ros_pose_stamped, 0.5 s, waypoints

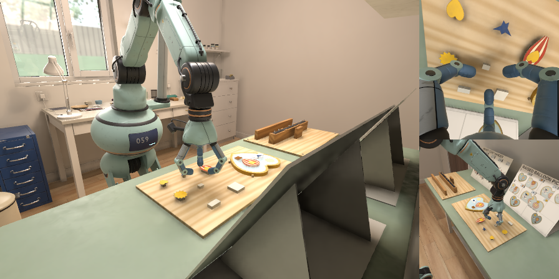R 541 -102 57, -1 2 -100, 20 98 1, 47, tips 0 -31 132, 27 16 132, -27 16 132. Base. Camera 946 -482 335, -66 68 -32, 71 70 1
pose: {position: {x: 0.5406, y: -0.1022, z: 0.0572}, orientation: {x: -0.103, y: -0.995, z: -0.007, w: 0.006}}
gripper: {position: 0.0472}
thumb: {thumb_x: 0.0000, thumb_y: -0.0315, thumb_z: 0.1322}
index: {index_x: 0.0275, index_y: 0.0161, index_z: 0.1323}
middle: {middle_x: -0.0274, middle_y: 0.0156, middle_z: 0.1324}
base: {forward: 0.0000, left: 0.0000, turn_left: 0.000}

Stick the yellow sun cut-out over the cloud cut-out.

pose: {position: {x: 0.5513, y: -0.1822, z: 0.0551}, orientation: {x: -0.257, y: -0.967, z: -0.004, w: 0.003}}
gripper: {position: 0.0468}
thumb: {thumb_x: 0.0000, thumb_y: -0.0309, thumb_z: 0.1322}
index: {index_x: 0.0270, index_y: 0.0157, index_z: 0.1322}
middle: {middle_x: -0.0268, middle_y: 0.0154, middle_z: 0.1322}
